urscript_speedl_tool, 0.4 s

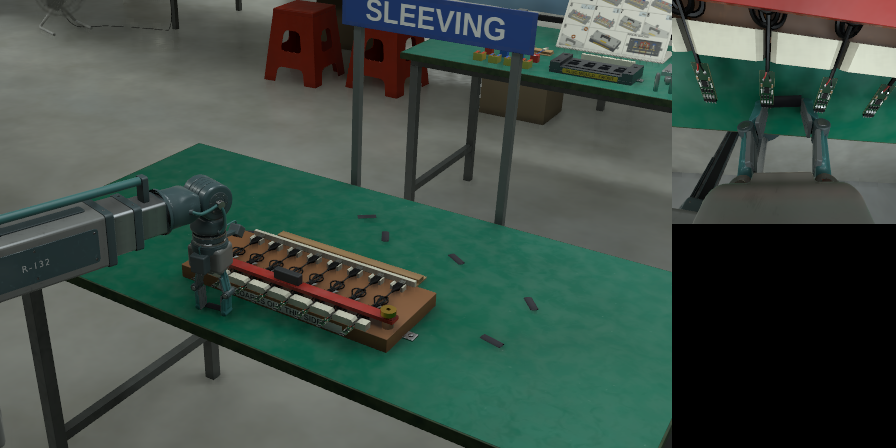R -228 889 1418, 0 100 0, 91 0 -41, 44. Base. Camera 903, 0 45 89, 100 -1 0

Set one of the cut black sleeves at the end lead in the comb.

speedl(in_tool([0.000, 0.000, -0.054, 0.00, 0.00, 0.00]), a=5)
rq_move(149)
set_base([0.000, 0.000, 0.000])
